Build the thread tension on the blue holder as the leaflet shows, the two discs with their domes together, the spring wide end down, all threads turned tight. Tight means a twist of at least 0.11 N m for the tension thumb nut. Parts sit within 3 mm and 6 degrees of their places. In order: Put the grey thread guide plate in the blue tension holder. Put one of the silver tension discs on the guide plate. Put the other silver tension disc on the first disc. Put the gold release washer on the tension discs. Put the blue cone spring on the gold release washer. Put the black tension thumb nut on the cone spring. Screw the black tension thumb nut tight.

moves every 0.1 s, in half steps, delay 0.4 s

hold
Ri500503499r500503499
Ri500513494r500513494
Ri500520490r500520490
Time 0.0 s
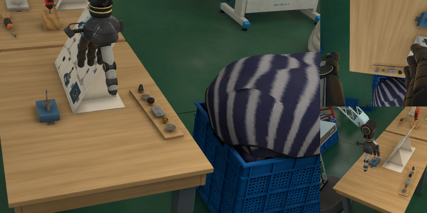C530 R468660571500600499456500590152t500408676i530590678m500590678r470590678e381523535

Ri500528482r500528482
Ri500522485r500522485
Ri500515489r500515489
Ri500507494r500507494
hold
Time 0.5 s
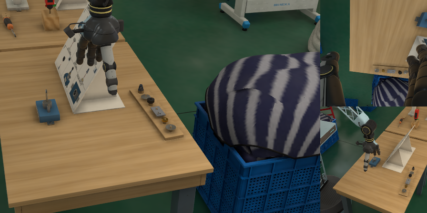C530 R468660571500600499456500590152t500408676i530605671m500590678r470605671e381523535

Ri500501499r500501499
R503500505500498500500t500504500m500497500
R510500512500494500500t500507500m500493500
R518500522500488500500t500510500m500490500
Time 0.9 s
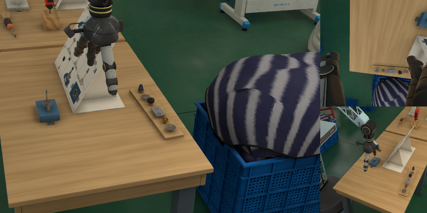C530 R468660571500600499456500590152t500407676i530622660m500590678r470622660e381523535

R522500531500484500500t500511500m500490500
R526504539500480500500t500510499m500490499
R533508544500476498500t500508499m500489499
R538514549500472500500t500506499m500489499
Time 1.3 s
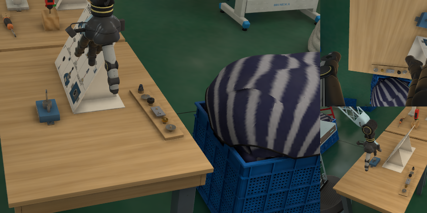C530 R470660573500600499452500588146t500414676i530623659m500583679r470623659e383525536

R539518556502470500500t500506500m500490500
R541522556502470498500t500507500m500490500
R539524554500470498500t500508500m500489500
R539526556500470498500t500508500m500488500
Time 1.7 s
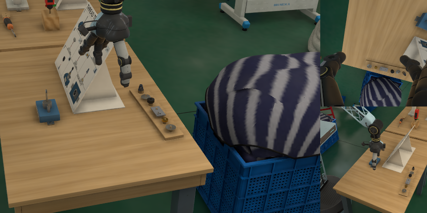C530 R476661583500600499438500578122t500425676i530623659m500569678r470623659e390530538

R539528554500470498500t500509500m500488500
R538532551500470498500t500509500m500488498
R536534551500468498500t500509500m500488493
R536538551500468498500t500509500m500488488
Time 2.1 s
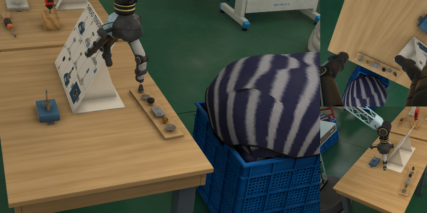C530 R484666595500600500422500562102t500432676i530623659m500557678r470623659e400539542

R536540549500470500500t500509500m500489485
R535542547500470500500t500509500m500496493
R533544546500470498500t500509497m500497494
R531546544500470498500t500510491
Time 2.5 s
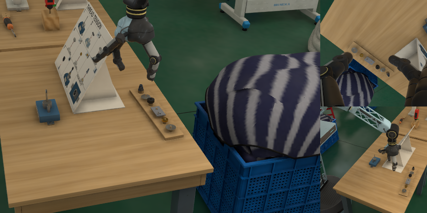C530 R492673606500600500409500542076t500441676i530623659m500541671r470623659e409549547

R532548542500470498500t500511487m500498497
R532552542500470498500t500511484
R528552541502470498500t500508494i500501499m500496499
R526554539502470498500t500504502i500499501m500491497r500499501
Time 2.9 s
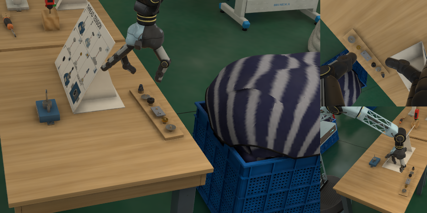C530 R498681615499600499403499524061t500451675i530623659m500535662r470623659e416559552

R525556534500470498500t500497502i500502498m500501500r500502498
R524560532500468498500t500500496m500503501
R522562531500470498500t500500496
R519562525500472498500t500501497i500503497r500503497
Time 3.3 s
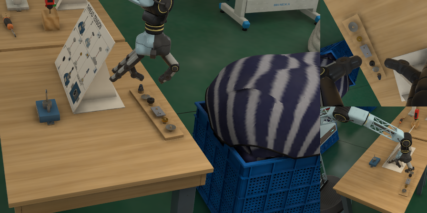C530 R505692623499600500400499501045t500464661i530622659m500532660r470623659e423573557

R516558522500474498500t500501499
R511550515500476498500i500504496
R507544508500480498500r500504496
R503536505500484498500
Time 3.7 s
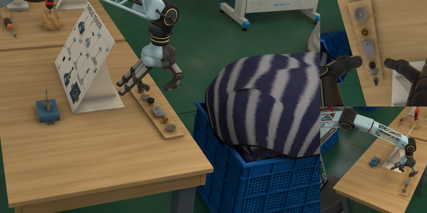C530 R510705630499600499402499479046t500464659i530622660m500533660r470622659e428587563

R501528504500488498500
R502516502
R500508500502498498500
hold
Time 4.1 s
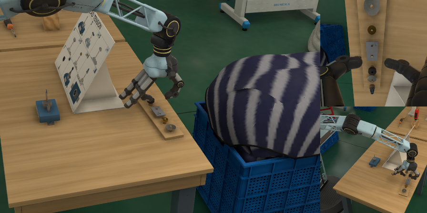C530 R512715633499600499407499463046t500464658i530622660m500533660r470622659e430598567

R500498498500500500500
hold
hold
R498510502
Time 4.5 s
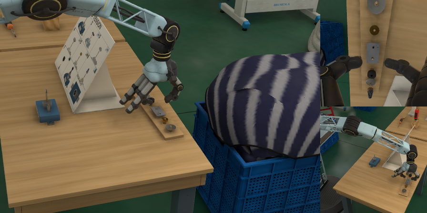C530 R512719634500600500409500459046t500464658i530622660m500533660r470622659e431601567

R497526503500502500500
R497538505
R500538502
R500530500
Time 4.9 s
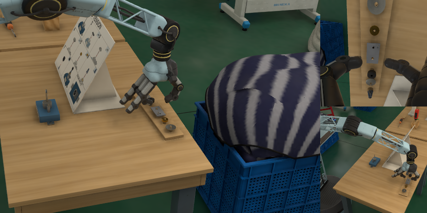C530 R512719634500600500409500459046t500464658i530622660m500533660r470622659e431601567

R500522500
R500510500
hold
hold
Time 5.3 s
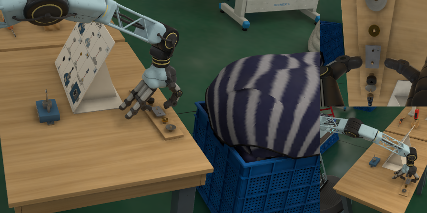C530 R511727634500600500409500460046t500464658i530622660m500533660r470622659e432606569

Rt500499500i500503497r500503497
Rt500502500m500496500
Rt500506500m500493500
Rt500509500m500490500r500503497
Rt500510500m500488500
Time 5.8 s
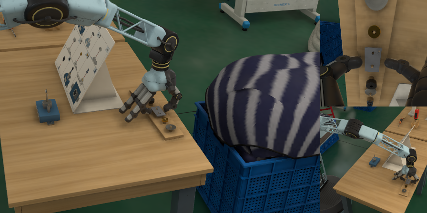C530 R512728634500600500409500460046t500464658i530622660m500533660r470622660e432607569

Rt500511500m500495500
Rt500498500m500495500
Rt500498498i500503497m500497498r500503497
Rt500499498i500500499m500494497r500501499
Rt500501498i500498502m500496498r500498501
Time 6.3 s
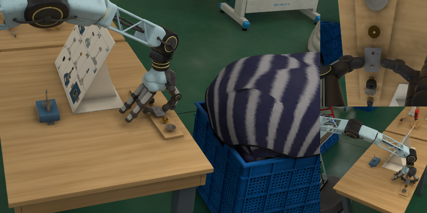C530 R512728634500600500409500460028t500472659i530621660m500523661r470621660e432607569

Rt500504499i500498502m500495499r500498502
Ri500499501r500498501
Rt500505499i500498502m500494499r500499501
Rt500505498i500496503m500493498r500498501
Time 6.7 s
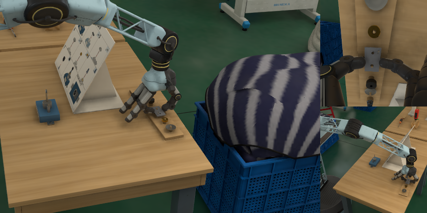C530 R511728634500600500409500460027t500471658i530619662m500521659r470619662e432607569

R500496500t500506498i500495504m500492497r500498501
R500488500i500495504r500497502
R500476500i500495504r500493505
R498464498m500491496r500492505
